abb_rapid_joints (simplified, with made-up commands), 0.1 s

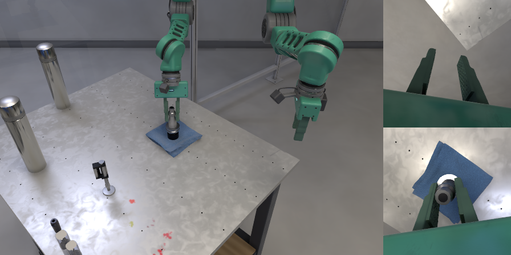R joints -41 -21 16 102 157 86 148, 333 63 77, 29 31 -91, 73 -68 0, 26. L joints 45 -50 62 98 124 142 25, 222 459 197, 0 0 -100, -82 -58 0, 40. Torso joints 368. Base. Camera 894 720 770, -54 -54 -64, -71 71 0
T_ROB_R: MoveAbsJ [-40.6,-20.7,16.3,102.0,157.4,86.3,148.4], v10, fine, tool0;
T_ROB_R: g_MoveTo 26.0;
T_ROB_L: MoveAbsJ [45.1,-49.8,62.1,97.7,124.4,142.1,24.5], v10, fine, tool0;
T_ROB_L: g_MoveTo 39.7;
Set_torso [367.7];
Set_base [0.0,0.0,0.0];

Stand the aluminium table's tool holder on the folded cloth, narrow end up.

T_ROB_R: MoveAbsJ [-40.6,-20.8,16.1,101.9,157.7,85.6,148.7], v20, fine, tool0;
T_ROB_R: g_MoveTo 64.1;
T_ROB_L: MoveAbsJ [45.1,-49.8,62.1,97.7,124.4,142.2,24.5], v10, fine, tool0;
